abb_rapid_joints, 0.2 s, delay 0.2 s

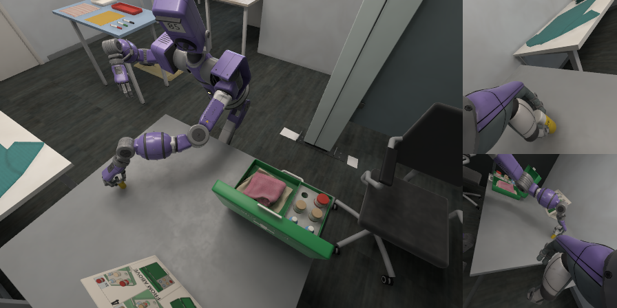R joints 17 64 45 133 103 -92 -20, 339 -303 944, 0 0 -100, 59 81 0, 59, tips 15 10 124, 23 83 125, 6 84 125, -10 41 66. L joints 98 11 -60 61 44 -62 21, 696 6 793, 0 -1 -100, -93 38 0, 21, tips 15 -27 124, 24 -62 125, 6 -63 125, -10 -40 61. Torso joints 322. Base. Camera 783 716 1648, -49 -36 -79, -60 80 1
T_ROB_R: MoveAbsJ [17.5,64.1,45.1,133.1,103.2,-91.8,-20.0], vmax, fine, tool0;
T_ROB_R: g_MoveTo 59.1;
T_ROB_R: Set_thumb [14.9,9.6,124.4];
T_ROB_R: Set_index [23.3,83.4,125.3];
T_ROB_R: Set_middle [6.3,83.9,125.3];
T_ROB_R: Set_ring [-10.2,40.7,65.7];
T_ROB_L: MoveAbsJ [97.9,11.4,-59.8,61.2,43.7,-62.3,21.0], vmax, fine, tool0;
T_ROB_L: g_MoveTo 21.0;
T_ROB_L: Set_thumb [15.3,-26.9,124.1];
T_ROB_L: Set_index [23.7,-62.3,125.1];
T_ROB_L: Set_middle [5.8,-63.4,124.7];
T_ROB_L: Set_ring [-9.9,-40.3,60.7];
Set_torso [322.1];
Set_base [0.0,0.0,0.0];

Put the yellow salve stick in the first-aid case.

T_ROB_R: g_MoveTo 59.6;
T_ROB_R: Set_thumb [15.0,9.0,124.4];
T_ROB_R: Set_index [23.3,83.1,125.3];
T_ROB_R: Set_middle [6.5,84.3,125.2];
T_ROB_R: Set_ring [-10.2,41.0,65.5];
T_ROB_L: MoveAbsJ [99.4,12.6,-59.7,64.1,44.7,-65.1,22.2], vmax, fine, tool0;
T_ROB_L: g_MoveTo 6.4;
T_ROB_L: Set_thumb [16.3,-39.8,121.2];
T_ROB_L: Set_index [22.7,-56.5,123.3];
T_ROB_L: Set_middle [5.7,-57.7,122.9];
T_ROB_L: Set_ring [-9.9,-41.0,58.0];
